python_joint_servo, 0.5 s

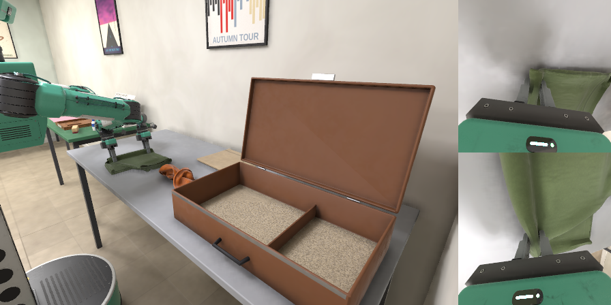R joints 74 -10 -107 79 -103 87 95, 449 140 820, 0 -25 -97, -3 -97 25, 20. L joints 77 30 -103 78 -88 58 43, 653 131 821, 0 -24 -97, -4 -97 24, 21. Torso joints 690. Base. Camera -16 -1256 1345, 66 66 -35, 70 -71 -1
right.servo_j([1.291, -0.170, -1.875, 1.378, -1.797, 1.523, 1.651])
right.gripper.move(0.020)
left.servo_j([1.338, 0.521, -1.795, 1.355, -1.527, 1.018, 0.757])
left.gripper.move(0.021)
torso.move(0.690)
base.move(0.000, 0.000, 0.000)

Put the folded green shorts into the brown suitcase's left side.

right.servo_j([1.296, -0.163, -1.878, 1.386, -1.791, 1.536, 1.652])
right.gripper.move(0.005)
left.servo_j([1.331, 0.522, -1.784, 1.355, -1.515, 1.008, 0.748])
left.gripper.move(0.005)
